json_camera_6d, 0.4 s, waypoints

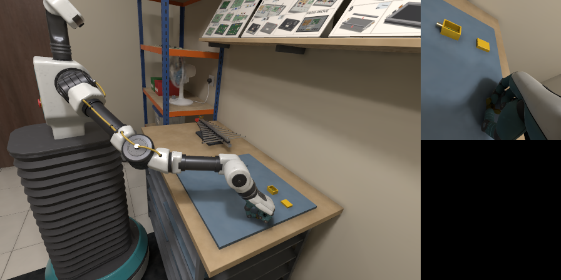R 168 283 696, -9 90 42, 100 8 4, 2, tips 18 34 106, 19 58 108, 6 44 64, -10 41 57, -22 41 52. Base. Camera 542, 9 -90 -42
{"arm": {"position": [0.168, 0.283, 0.696], "rotation": [0.001, -0.425, 0.905, 0.996, 0.079, 0.036], "gripper": 0.002, "thumb": [0.018, 0.034, 0.106], "index": [0.019, 0.058, 0.108], "middle": [0.006, 0.044, 0.064], "ring": [-0.010, 0.041, 0.057], "little": [-0.022, 0.041, 0.052]}, "base": [0.000, 0.000, 0.000]}

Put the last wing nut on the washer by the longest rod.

{"arm": {"position": [0.169, 0.271, 0.694], "rotation": [0.001, -0.425, 0.905, 0.996, 0.081, 0.037], "gripper": 0.000, "thumb": [0.018, 0.037, 0.104], "index": [0.020, 0.053, 0.105], "middle": [0.006, 0.045, 0.062], "ring": [-0.010, 0.042, 0.056], "little": [-0.021, 0.041, 0.051]}, "base": [0.000, 0.000, 0.000]}
